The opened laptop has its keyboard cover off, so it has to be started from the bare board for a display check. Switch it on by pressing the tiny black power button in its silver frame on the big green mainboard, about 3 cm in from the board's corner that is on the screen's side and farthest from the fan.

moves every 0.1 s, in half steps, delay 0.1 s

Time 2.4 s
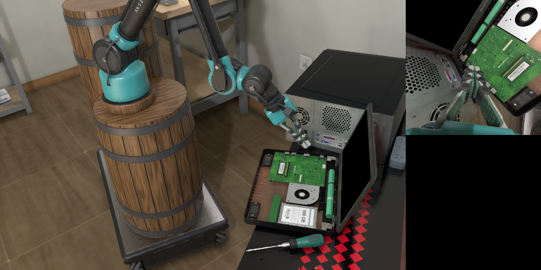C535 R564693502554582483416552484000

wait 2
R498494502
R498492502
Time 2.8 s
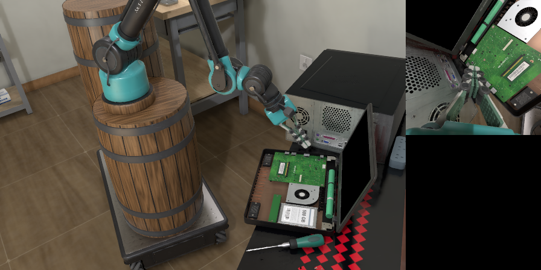C535 R564693502554582483416552484000

hold
hold
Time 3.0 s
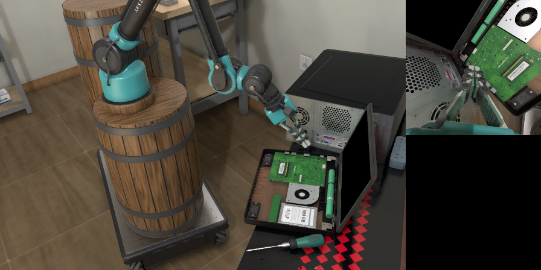C535 R564692503554582483416551484000

hold
R520510494
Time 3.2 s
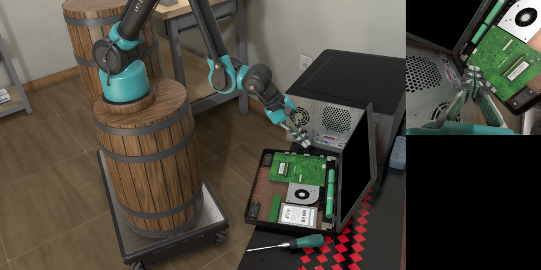C535 R564692503554582483416551484000

R542524487
R549534484
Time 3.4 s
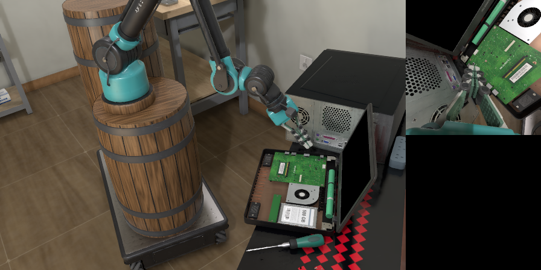C535 R567694502554582483416552484000

R540536486
R527534489
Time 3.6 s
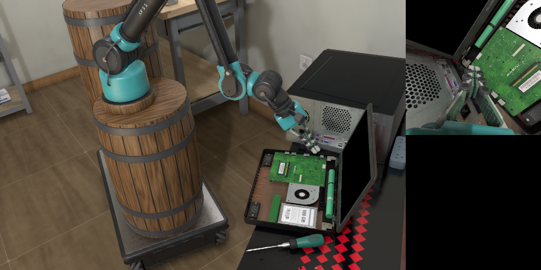C535 R572698500554583483416551484000

R515532495
R507526497
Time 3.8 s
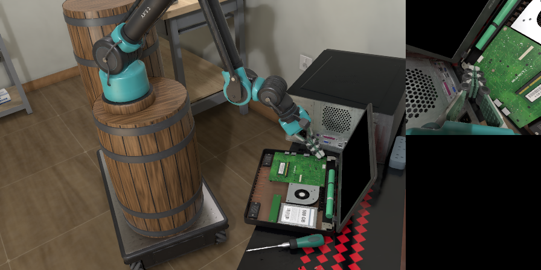C535 R575702499554583483416551484000

R500516500
R498506500
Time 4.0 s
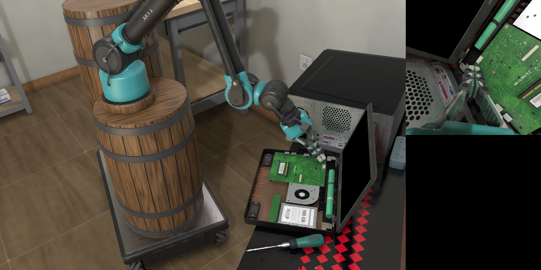C535 R575705499554582483416552484000

hold
hold
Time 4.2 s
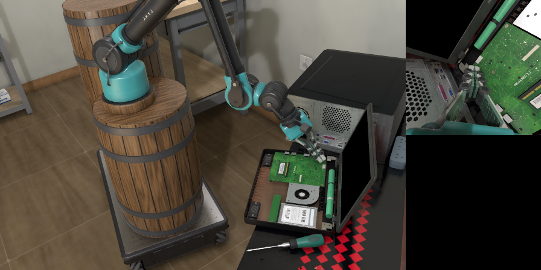C535 R575705499554582483416552484000

R498486502
R496468501
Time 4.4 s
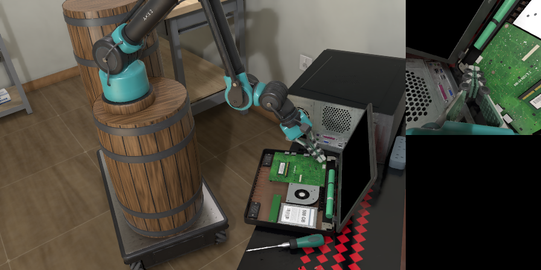C535 R575705499554582483416552484000

R484450497
R469438493500500500540
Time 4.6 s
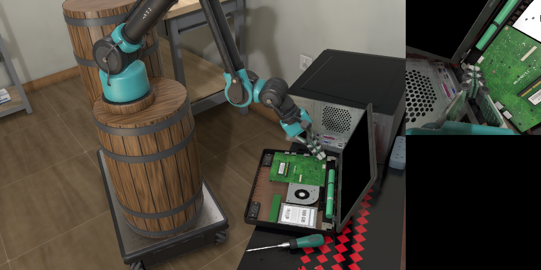C535 R575701499554583483416551484000

R454428496500500498540
R441426497500500498540
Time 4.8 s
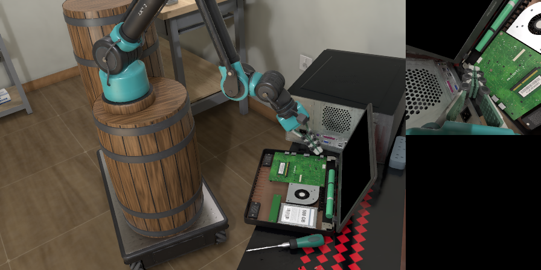C535 R571694498554583483416551484000

R433428500500500500540
R428432501500500500540
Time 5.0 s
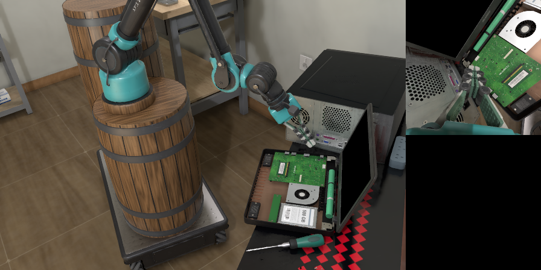C535 R564687498554583483416552484000

R426436502498500500540
R426440502498500500540
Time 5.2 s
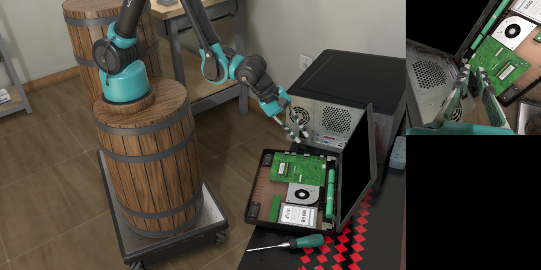C535 R557680498554583483416551484023

R436448504500500498540
R448460503500500498540
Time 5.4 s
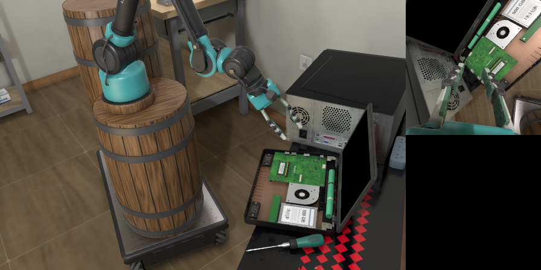C535 R549674498554583483416552484051

R471476502500500500540
R490490500500500500540
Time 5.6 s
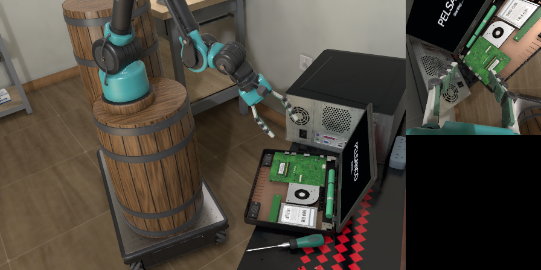C535 R544670498554582483416552484080

R498498500500500500530
hold
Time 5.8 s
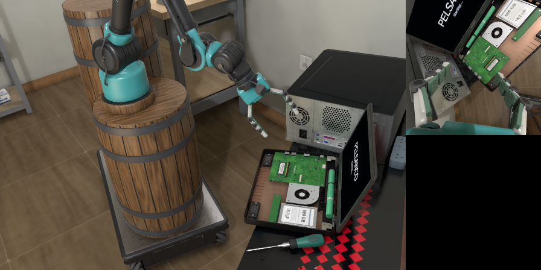C535 R544670498554582483416552484107

R500498502
hold
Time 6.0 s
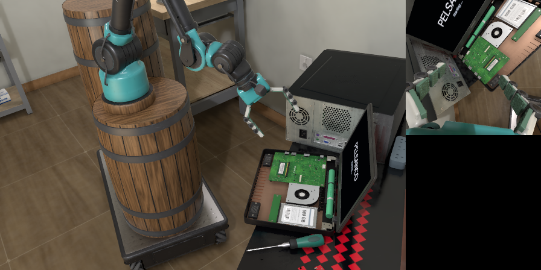C535 R543670498554582483416552484116

hold
R500500500
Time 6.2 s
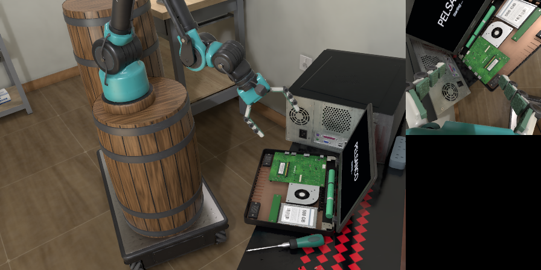C535 R544670498554582483416552484116

hold
hold
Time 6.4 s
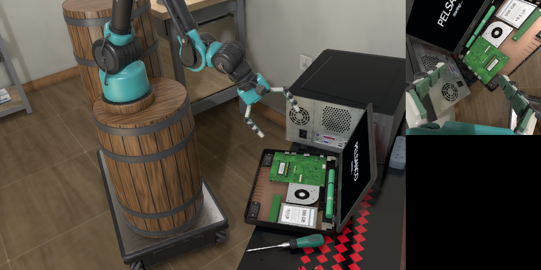C535 R544670498554582483416552484116

hold
hold
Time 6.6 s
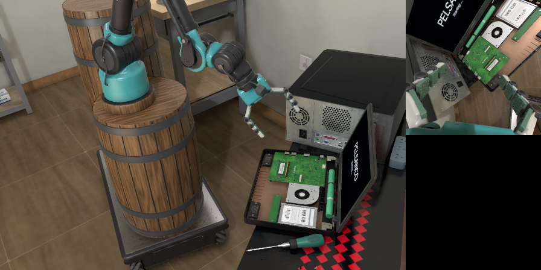C535 R544670498554582483416552484116

R500496502
hold
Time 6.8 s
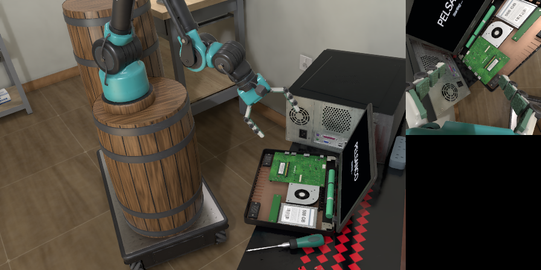C535 R544670498554582483416552484116

hold
hold
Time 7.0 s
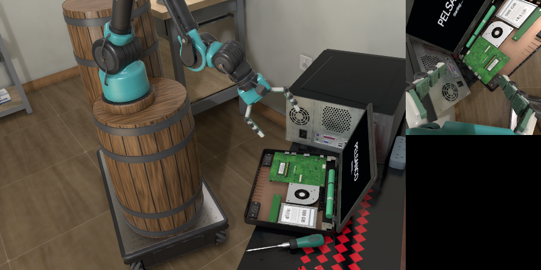C535 R544670498554582483416552484116

hold
hold
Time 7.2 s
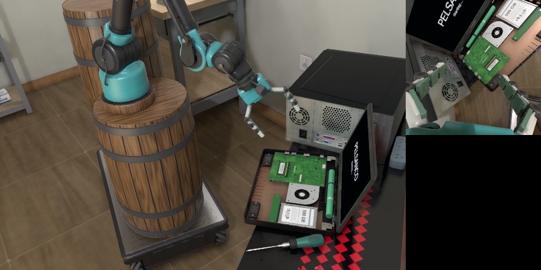C535 R544670498554582483416552484116

hold
hold
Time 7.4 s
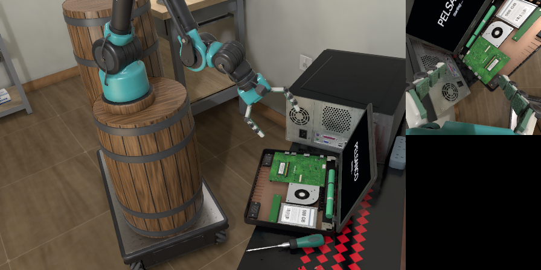C535 R544670498554582483416552484116

hold
hold
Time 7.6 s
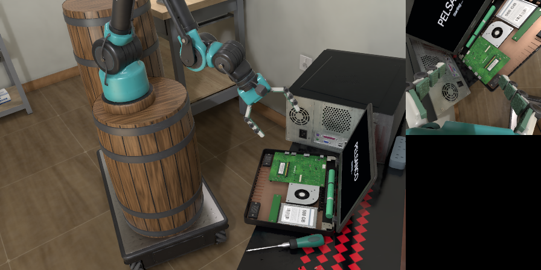C535 R544670498554582483416552484116

hold
hold
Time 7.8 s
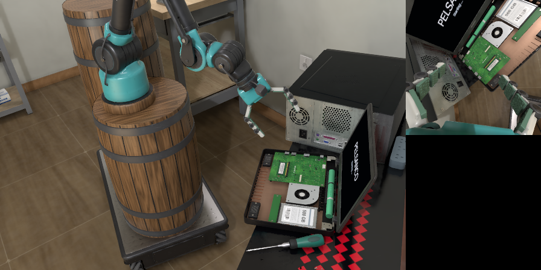C535 R544670498554582483416552484116

done
